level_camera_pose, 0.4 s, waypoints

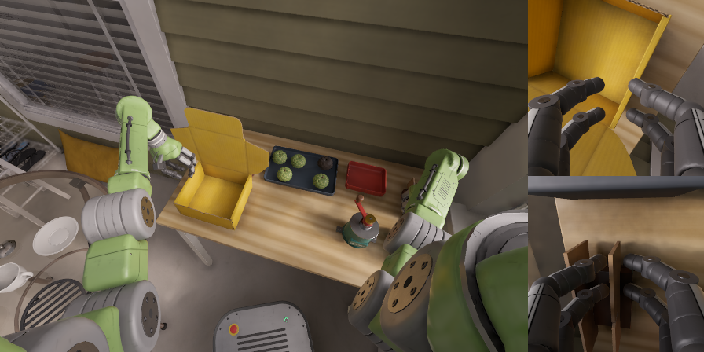R 541 756 369, 16 99 -5, -94 16 29, 16, tips 18 -16 146, 18 16 146, -18 16 146, -18 -16 146. L -273 648 465, 28 96 -4, -96 27 -4, 24, tips 18 20 146, 18 -20 146, -18 -20 146, -18 20 146. Base. Camera 801, 0 82 57, 100 0 0
R635689342516599495406516529016t500500500i500500500m500500500r500500500 L432662366528596496404527496024t500500500i500500500m500500500r500500500 B500500500

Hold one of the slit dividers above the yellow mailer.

R635689342516599495406516529001t500508500i500493501m500493501r500507501 L432660363546589499415544471024i500499500m500499500
